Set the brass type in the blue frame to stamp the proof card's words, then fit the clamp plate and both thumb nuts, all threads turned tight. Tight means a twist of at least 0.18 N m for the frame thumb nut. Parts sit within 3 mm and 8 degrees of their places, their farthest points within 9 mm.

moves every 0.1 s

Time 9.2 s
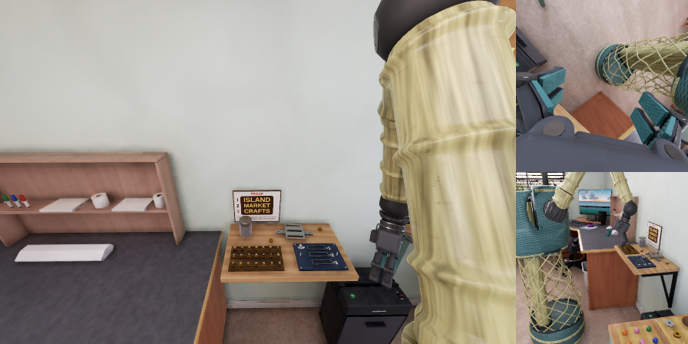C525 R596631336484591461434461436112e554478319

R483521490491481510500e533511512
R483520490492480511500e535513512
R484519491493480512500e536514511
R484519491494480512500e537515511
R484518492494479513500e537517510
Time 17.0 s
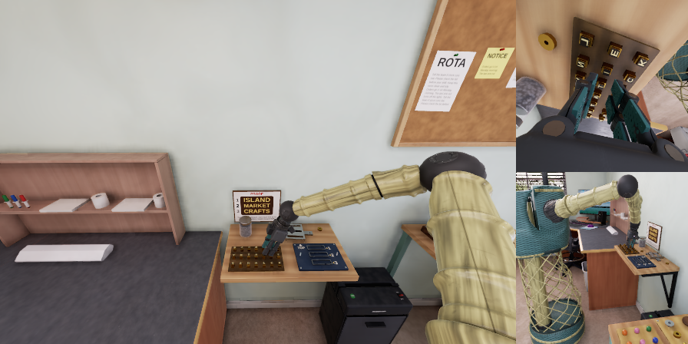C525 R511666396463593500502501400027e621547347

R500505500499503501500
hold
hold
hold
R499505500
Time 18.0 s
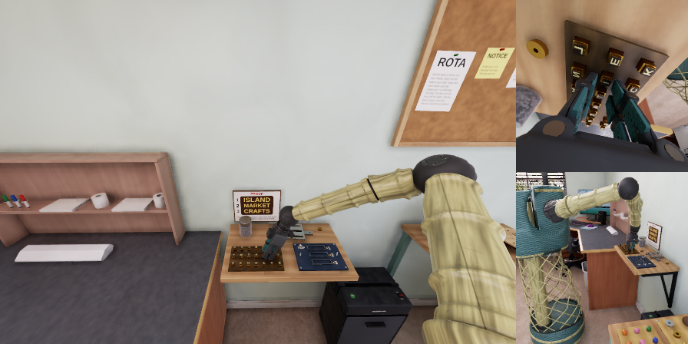C525 R511672396463593500501500400027e619550349

hold
hold
hold
R499499499500500500482
hold
hold
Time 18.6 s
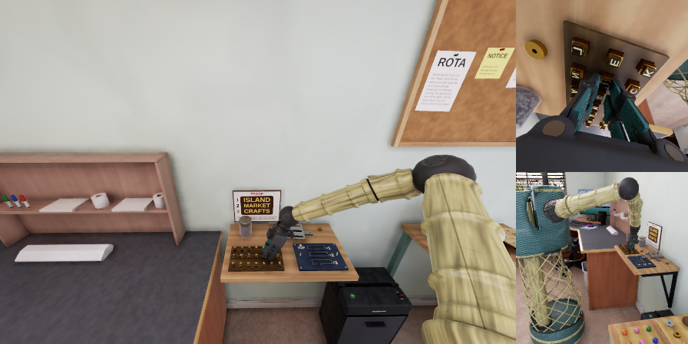C525 R511672396463593500500500400017e619550349

hold
R500496500
R500489500
R504482501
R512476502
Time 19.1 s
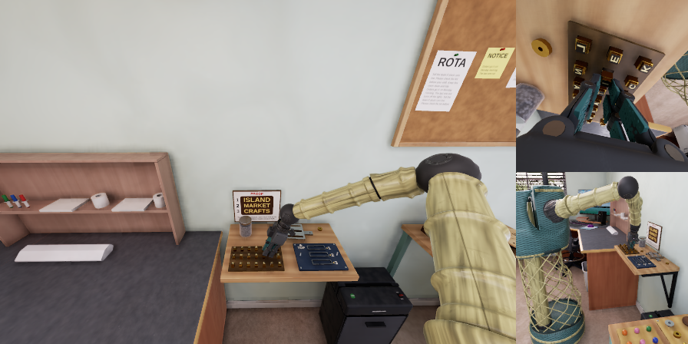C525 R512668396463593500501500400017e621548347

R524477504e526500481
R538485507e534508477
R546493510e536513475
R548498510
R548499510
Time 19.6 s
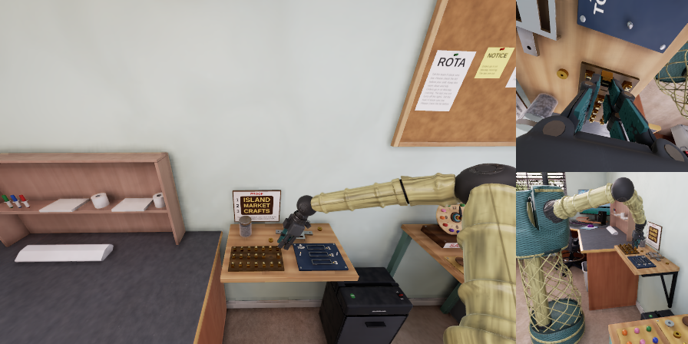C525 R532661400462593500500500400017e638552334

R547499509
R548500509e526516477
R548500510
R548501509
R547503509
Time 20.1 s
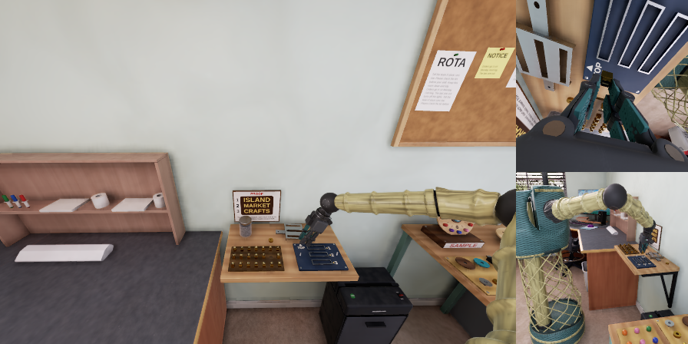C525 R558661405462593500500500400017e652560321

R542506508
R534510505e512514487
R526513503
R517512501
R507507500
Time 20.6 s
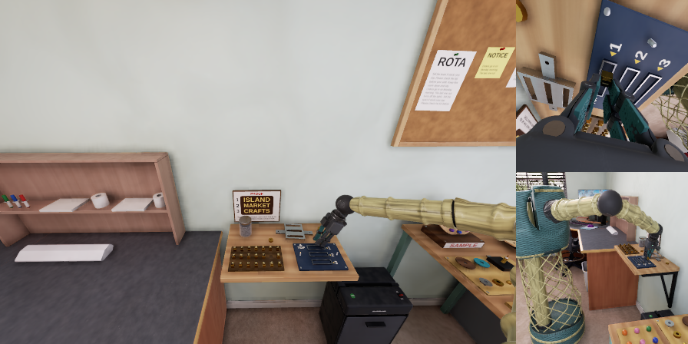C525 R576667408462593500500500400017e657566314

R501502499
hold
hold
hold
R500500500
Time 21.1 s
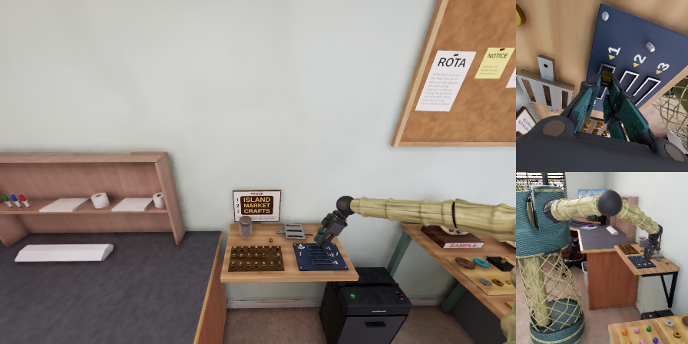C525 R577667408463593500500500400017e658566315

hold
R500500501
hold
hold
hold
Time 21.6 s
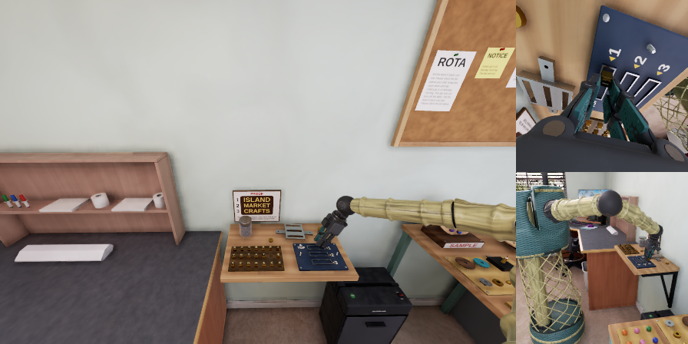C525 R577667408463593500500500400017e658566315

R499501499
R499503499500499500500
R500503500
R500502500
R500501500
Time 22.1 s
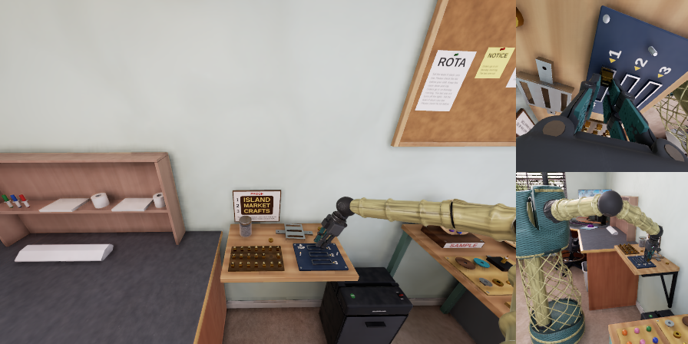C525 R577669408463593500501500400017e657566315

R500501500
hold
R499502499
R500504499
R501505500
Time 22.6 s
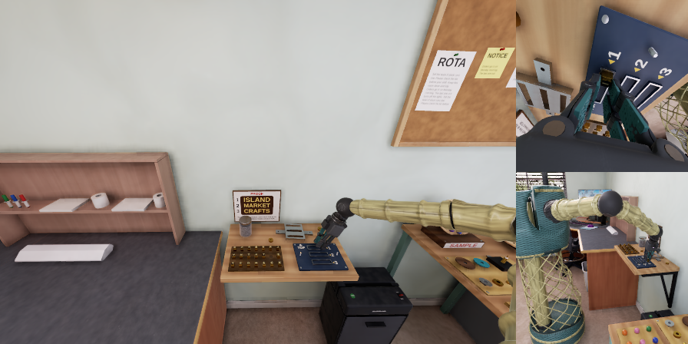C525 R577670408463593500501500400017e657567315

R500503500
hold
hold
R500501500500500500510
hold
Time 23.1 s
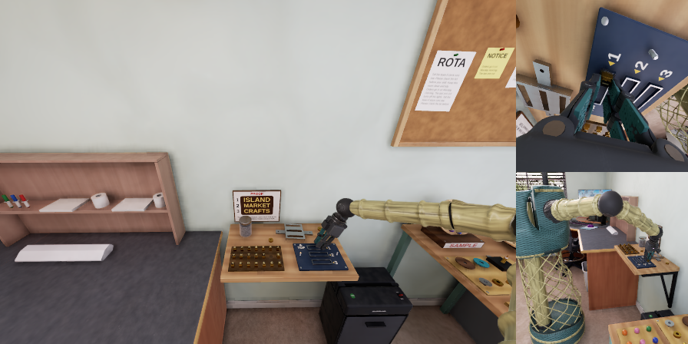C525 R577671408463593500501500400019e657567316

hold
hold
R498495499
R497487499
R489482497
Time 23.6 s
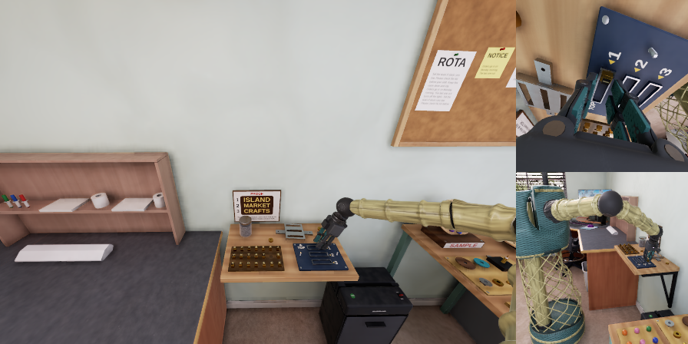C525 R577669408463593500501500400027e657566315

R475481494
R461485491
R451491489e485487517
R446497487e482489521
R445500486
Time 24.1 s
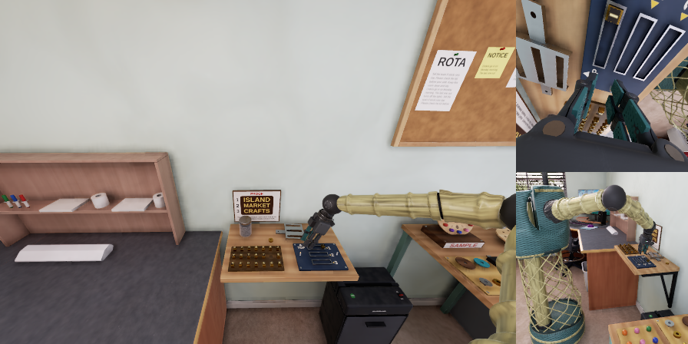C525 R556663403463593500501500400027e651560322

R447500487
R447500487
R447499487e471486525
R446499487e468487526
R447499487e464485526
